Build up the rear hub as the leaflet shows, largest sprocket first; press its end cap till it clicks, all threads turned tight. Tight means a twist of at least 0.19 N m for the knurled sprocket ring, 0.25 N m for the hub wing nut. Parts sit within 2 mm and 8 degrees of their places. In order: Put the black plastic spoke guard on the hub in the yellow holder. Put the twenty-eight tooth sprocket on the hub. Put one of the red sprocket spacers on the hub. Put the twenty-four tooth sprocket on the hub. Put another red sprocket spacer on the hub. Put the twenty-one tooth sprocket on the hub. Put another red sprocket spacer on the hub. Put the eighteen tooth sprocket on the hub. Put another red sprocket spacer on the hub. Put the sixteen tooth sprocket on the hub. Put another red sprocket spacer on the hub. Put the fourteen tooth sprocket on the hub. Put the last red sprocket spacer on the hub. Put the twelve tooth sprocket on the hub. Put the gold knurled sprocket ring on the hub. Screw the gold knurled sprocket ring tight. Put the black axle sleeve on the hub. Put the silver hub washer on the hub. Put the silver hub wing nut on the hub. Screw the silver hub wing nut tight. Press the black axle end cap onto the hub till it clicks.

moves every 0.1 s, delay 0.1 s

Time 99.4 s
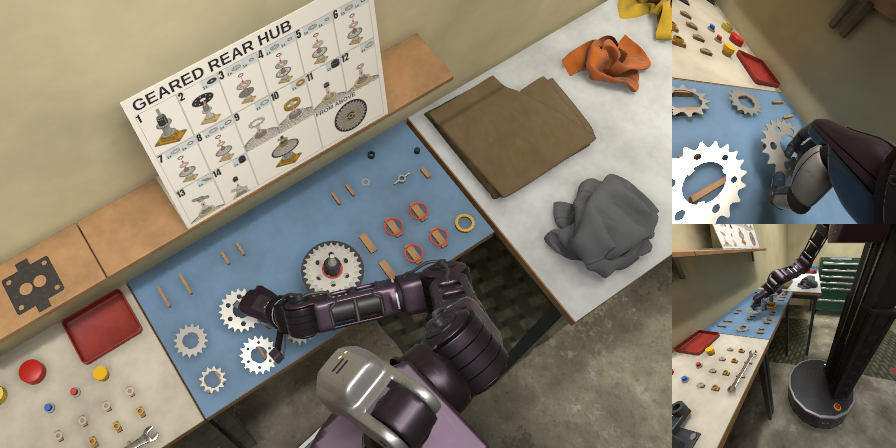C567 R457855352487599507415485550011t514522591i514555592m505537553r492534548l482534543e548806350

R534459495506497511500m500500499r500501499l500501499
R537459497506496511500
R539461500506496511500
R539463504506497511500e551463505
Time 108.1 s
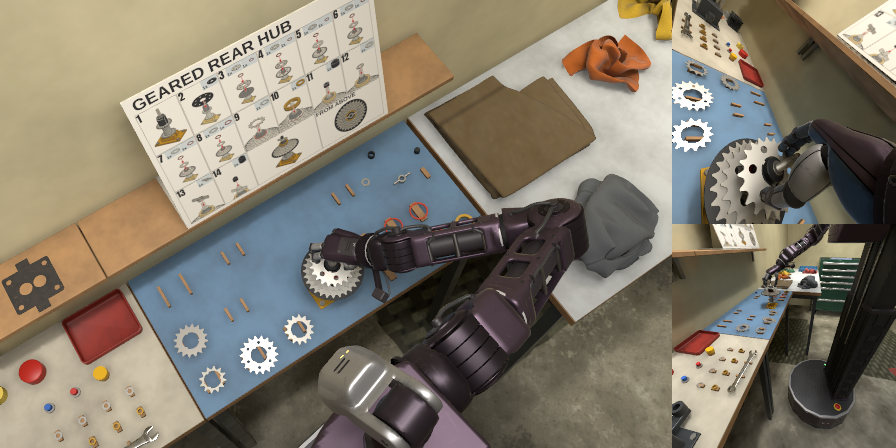C567 R496832373485598514406481527047t513509605i520568606m505569606r492534555l482533551e587770362

R498500501496500496500t499495500i501507500
R498500501492500492500t499494500
R499500500491500491500i500501500
R499500498491500493500t500499500
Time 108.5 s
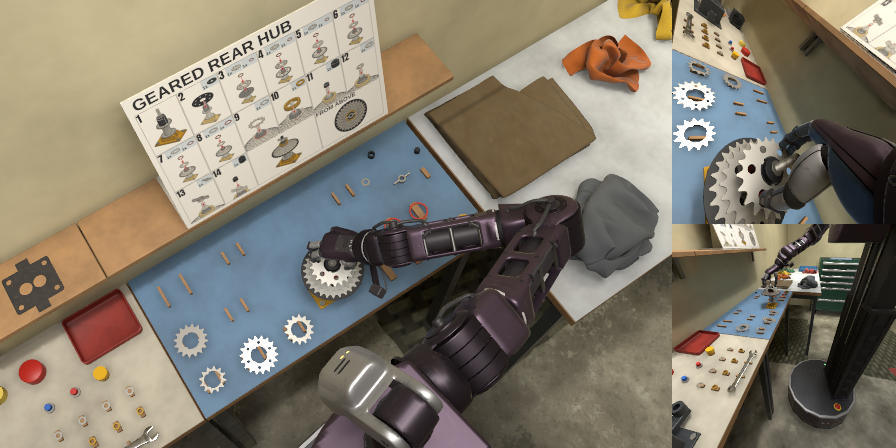C567 R496833373490599509405488528057t512505605i520575606m505574606r492534555l482533551e585769364

R500502498494500496500t500501500
R500503499498501498500
R500502499500507499500
R499503499500513500500t501505500m500497500l500500499
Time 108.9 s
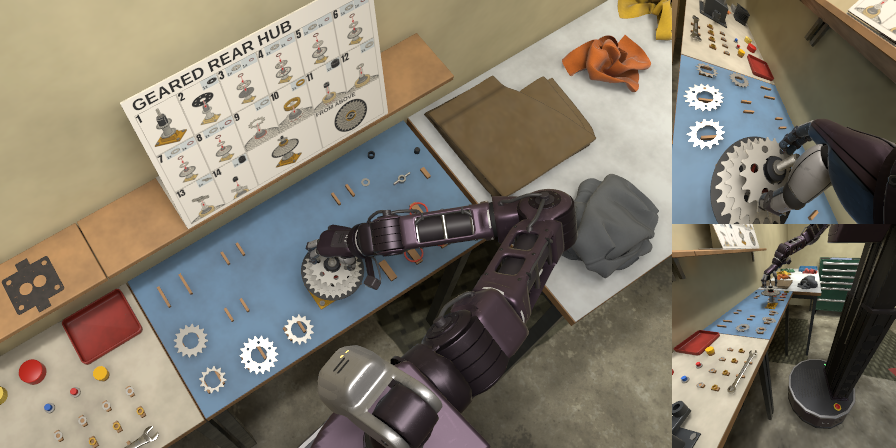C567 R496833373497600501404497529058t512504605i520574606m505575605r492534555l482533551e583769365

R499503499500517500500t501511500i499496500m500494499r500500498l500500498
R500503499500518500500t502516499i499493500m500491499
R499502500501519500500m500494500r500500498l501500498
R499502500501519500500t501505500i500498500m500499501r500500498l501500498
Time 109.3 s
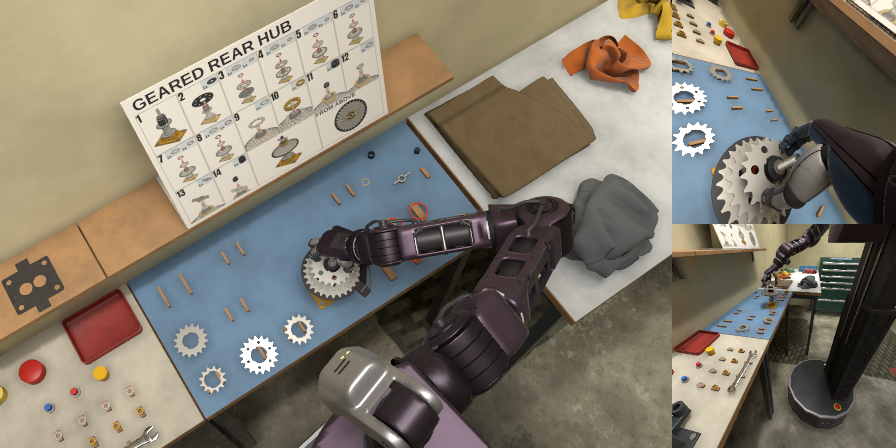C567 R496833372498600501413498549047t512510604i520571606m505570604r492534554l482533549e583773364

R499502500500518501500t500497501i500501500m500503501r500500498
R499500500500517501500t499487500i500506499m500507500r500500502l500500502
R499497499501511500500t500489500i500505500l500500501
R499495498r500500502l500500502
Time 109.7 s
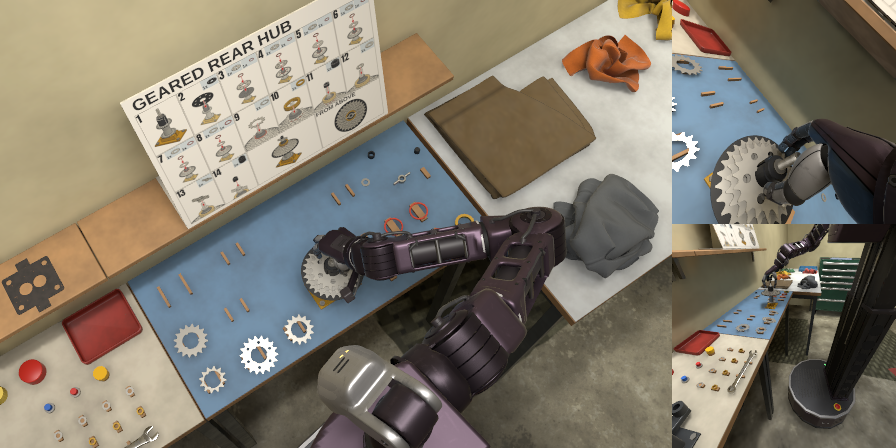C567 R496834373498600501428497569046t513512605i520570606m505571605r492534552l483533548e581779362

Rt500497500m500501500r500500502
Rr500500501l500500501
hold
hold
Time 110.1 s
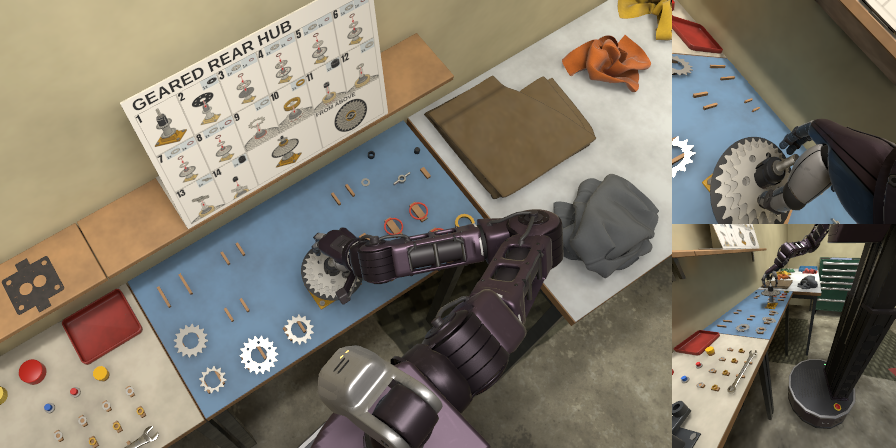C567 R496833373498600502431497572057t512505604i520574606m505574605r492534555l482533550e580780362

R501495502
R503491504
R503493503e505497498
Re504511490
Re503520484
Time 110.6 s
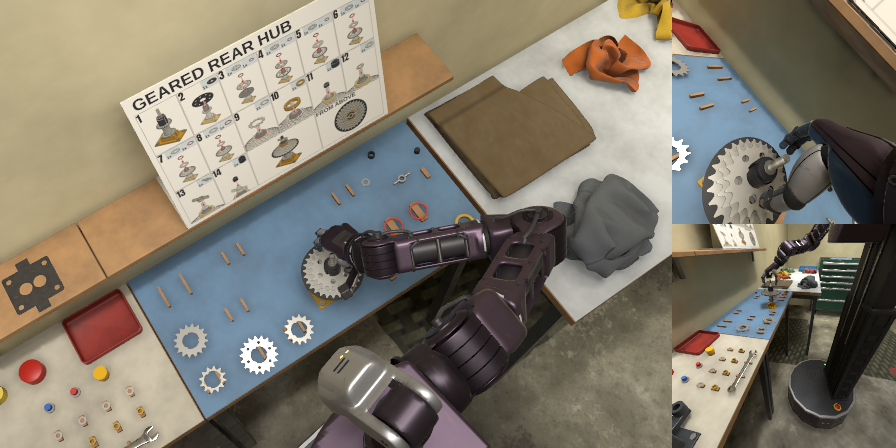C567 R497830374498600502431497572057t512505604i520574606m505574605r492534555l482533550e582778362

Re502523481
Re501524479
Re499527476
R499500499e496528474
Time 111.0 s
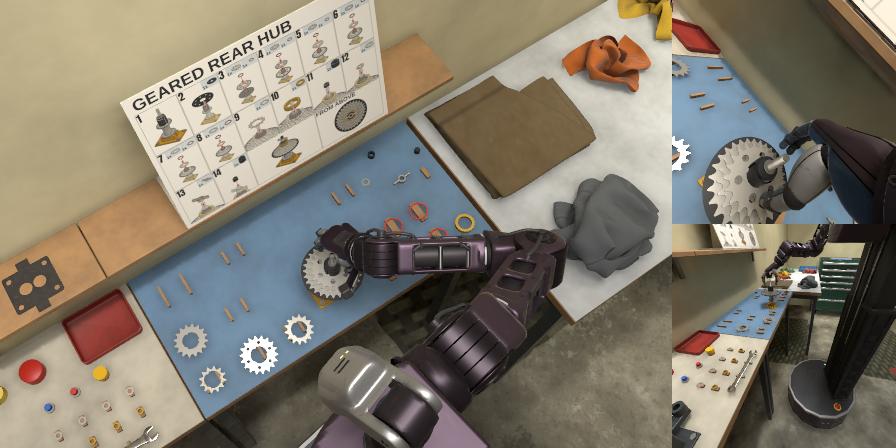C567 R497830374498600502430497572057t512505604i520574606m505574605r492534555l482533550e582790352

R503501502t500502500i500501500e498522477
R512504512t501511500i500497500m500495500r500500499e509504487
R522509522t500502500i500501500m500499500r499500500
R530517530500498500500t500512499i500494499m500493499r500500499l500500499
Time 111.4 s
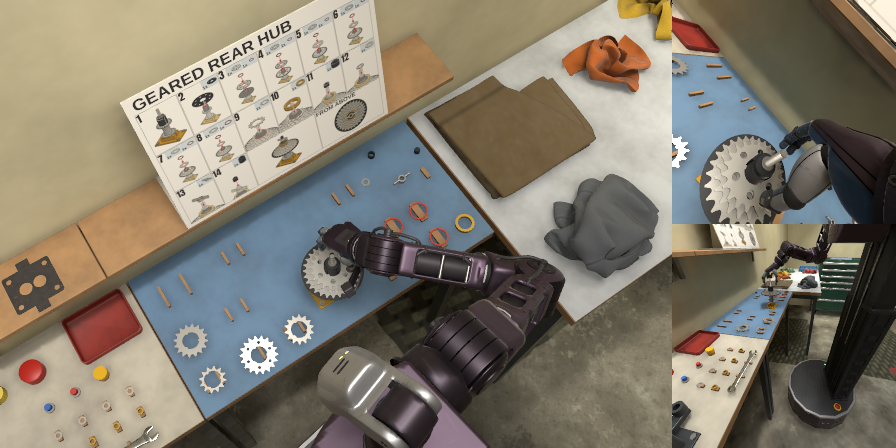C567 R499831376498600502431497572053t513507604i520573606m505573605r492534555l482533550e583795346

R533523532500494500500t500497500i500499500m500499500r500500501l500500501
R533526533500489499500l500500501
R532528532500485499500t500494500
R531530531500483500500m500501500
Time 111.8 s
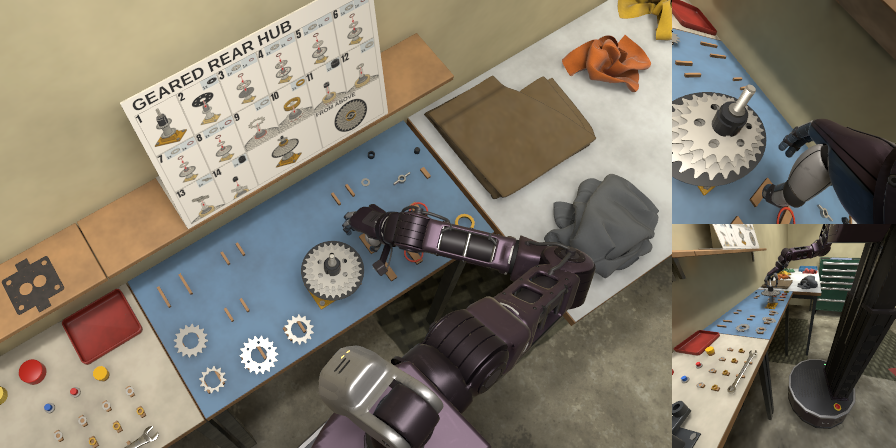C567 R513840389498600501424498565047t513510604i520571606m505570605r492534556l482533550e592783348

R530528529500483500500m500501500
R526522526500484500500
R521516522501484500500
R513512514501487500500
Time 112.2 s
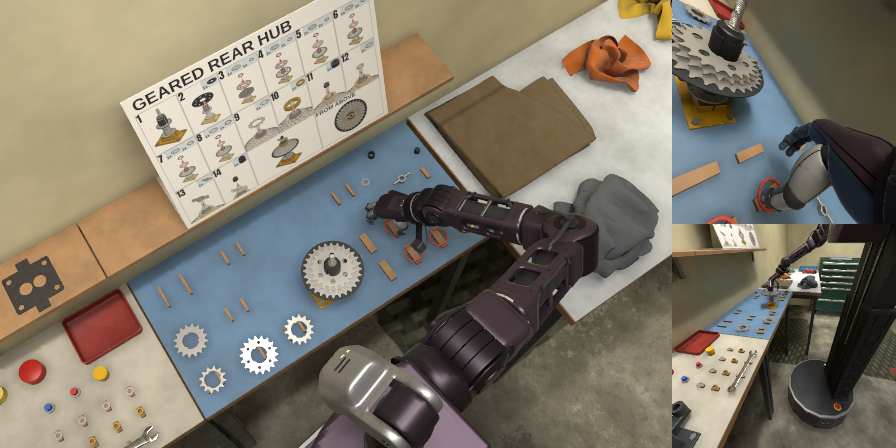C567 R526851401498600500411499545051t513508604i520572606m505571605r492534556l482533550e591772357

R506509505500490500500
R501505501500494500500
hold
hold
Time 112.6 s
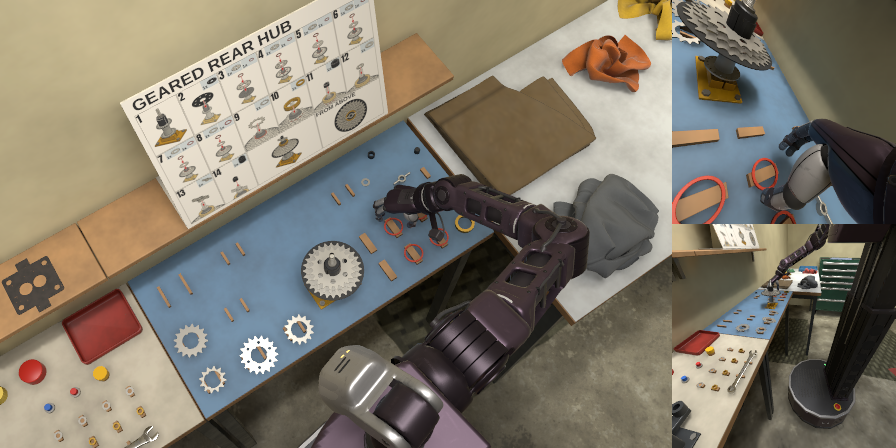C567 R530856405498600501405498532051t513508604i520572606m505571605r492534556l482533550e589776357

hold
R499506499
R499513499
R498516498
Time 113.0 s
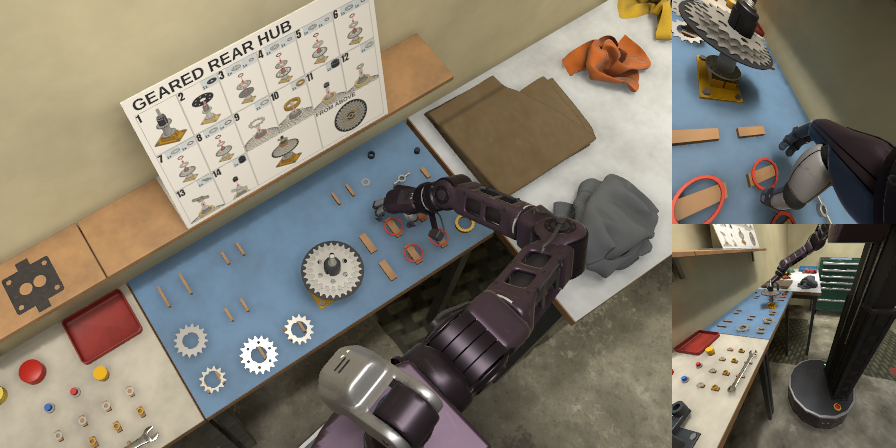C567 R530856405498600501405498531051t513508604i520572606m505571605r492534556l482533550e588777357

R498514499
R499510499
R499505499
hold
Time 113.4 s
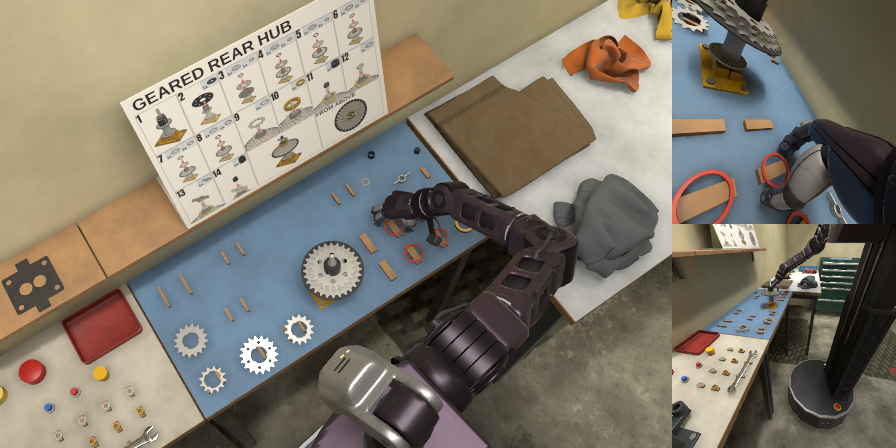C567 R529863405498600501405498531051t513508604i520572606m505571605r492534556l482533550e586783355

hold
Rt500506500i500495499m500494500
Ri500489499m500489500
Ri500490500m500495500
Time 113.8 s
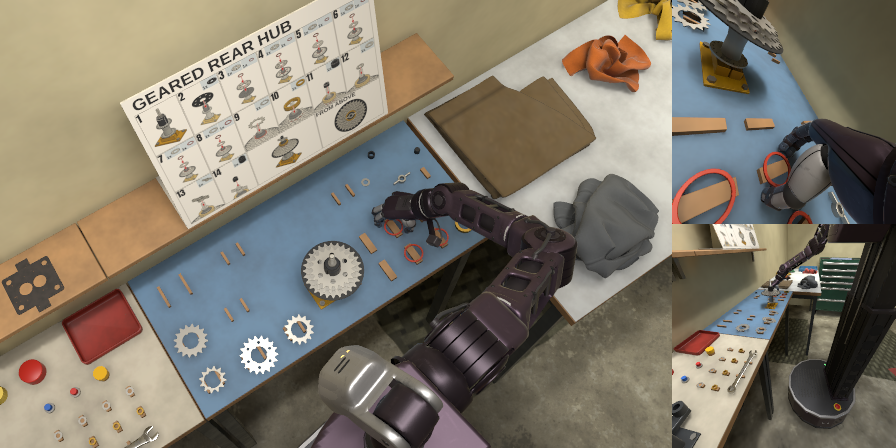C567 R529863405498600501405498531045t513510604i520569605m505568605r492534556l482533550e585783355

R500500500t500504500i500495500m500501500
Rt500501500i500501500m500498499
Rt500504500i500500499m500495499r500500498l500500498
Ri500499500
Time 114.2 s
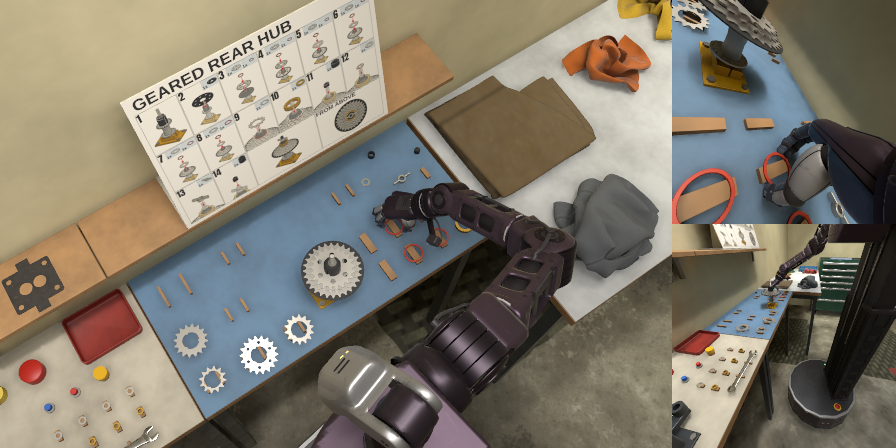C567 R529863405498600501405498531040t513513604i520564605m506566605r492534556l482533550e585783355

Ri500498500r500500497
Ri500497500l501500498
R500500499r500500498
Rr500501498
R500499499t501502500l500501499
R500494499
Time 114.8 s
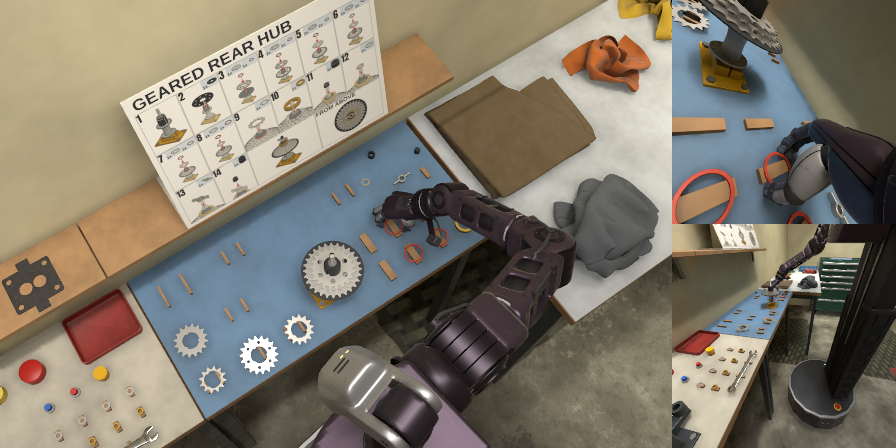C567 R529863405498600501405498531038t513514605i520564605m506565605r492534552l482533547e585783355

R498486498t501504500i499497500
R494475494
R488467488
R482461482
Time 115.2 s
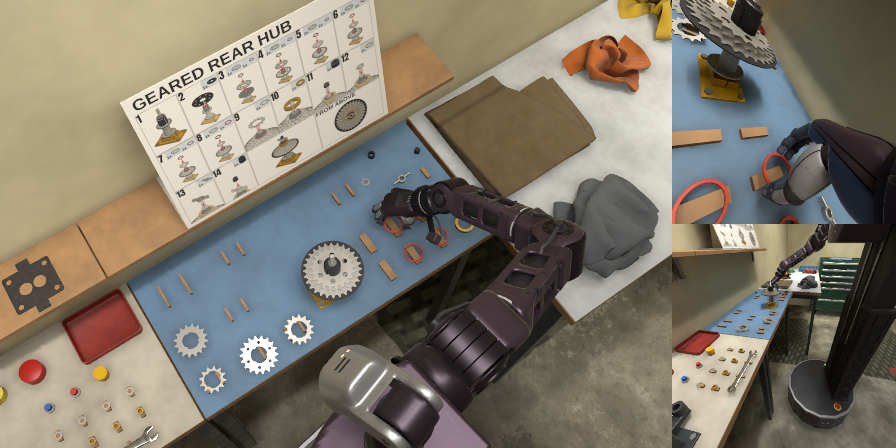C567 R528856404498600501405498532037t513513605i519563605m506564605r492535551l482534546e588778356

R478457478
R476457476500498501500
R474460474500496502500
R473462472500494503500
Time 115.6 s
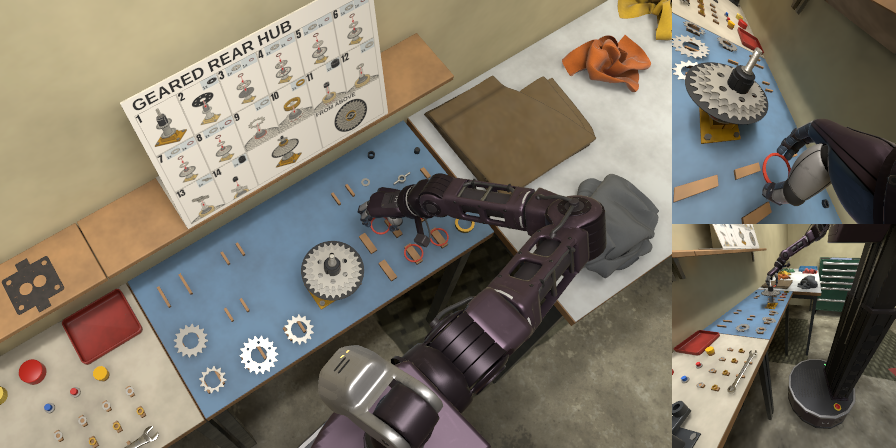C567 R519838395498600502405497530037t513513605i519563605m506564605r492535551l482534546e592764360

R472464471500493503500
R470467469500492503500
R468471468500491504500
R469477469500491504500
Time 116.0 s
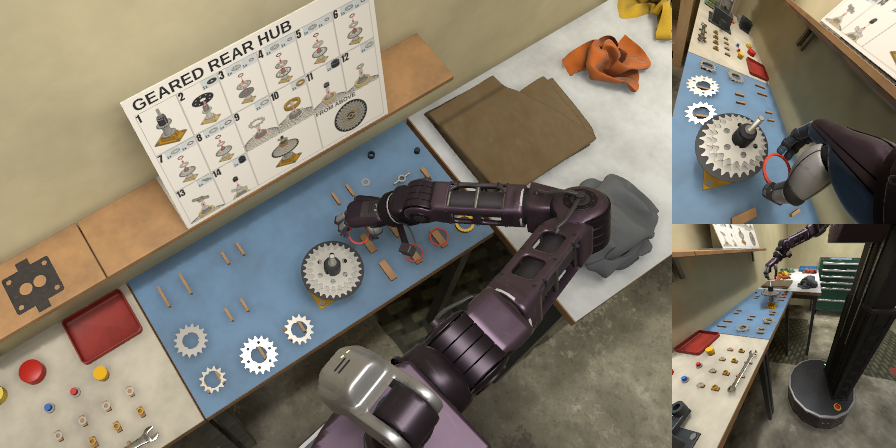C567 R507824383494600502402493519037t513513605i519563605m506564605r492535551l482534546e593759361

R472485472500492503500
R480496479500493503500
R488506487500493503500
R495518494500493503500
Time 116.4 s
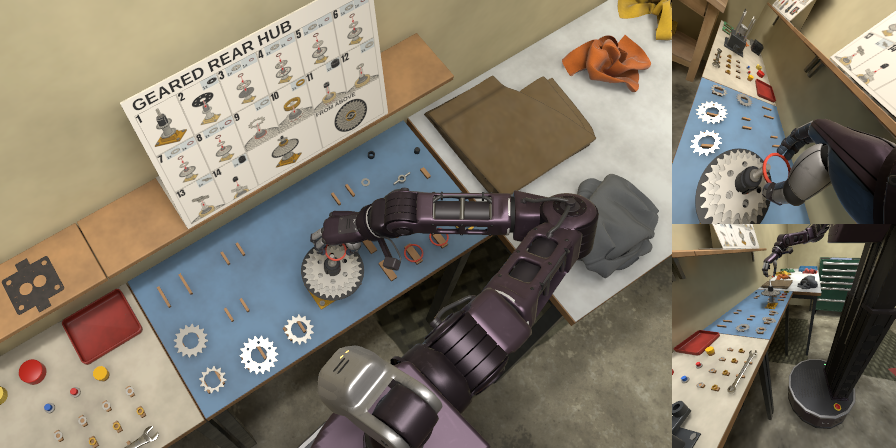C567 R497819373489599501401489508037t513513605i519563605m506564605r492535551l482534546e589766362

R498526498500493503500t499505499m500498500
R499524499
R499518499
R500509499
